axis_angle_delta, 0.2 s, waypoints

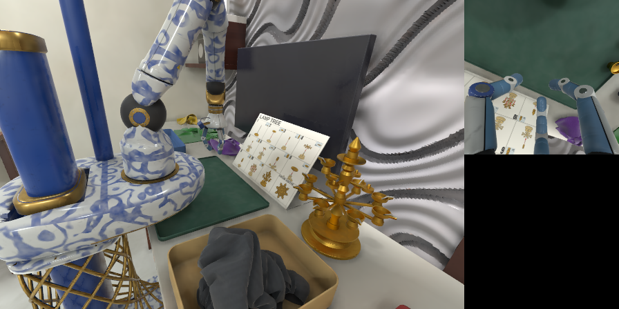R 340 158 940, 0 -1 -100, 4 100 -1, 43, tips 0 -43 147, 20 12 147, -19 11 146. Base. Camera -2 -592 1255, 45 80 -39, 88 -48 4

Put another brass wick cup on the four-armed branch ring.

position: -2.5 5.3 -1.9; rotation: 0.01 0.06 1.00 8.5; gripper: 4.3; thumb: 0.0 -0.1 0.0; index: 0.1 0.0 0.1; middle: 0.0 0.0 0.0
base: 0.0 0.0 0.0
